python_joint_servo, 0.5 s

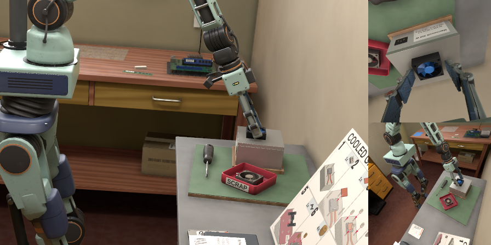R joints 8 41 2 110 -72 4 75, 622 -68 120, 46 -8 -88, 17 99 0, 70. Torso joints 433. Base. Camera 226 -1705 708, 11 94 -34, 99 -8 8
arm.servo_j([0.131, 0.721, 0.042, 1.911, -1.258, 0.062, 1.305])
arm.gripper.move(0.070)
torso.move(0.433)
base.move(0.000, 0.000, 0.000)

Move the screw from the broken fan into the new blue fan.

arm.servo_j([0.199, 0.700, 0.123, 1.918, -1.236, 0.108, 1.254])
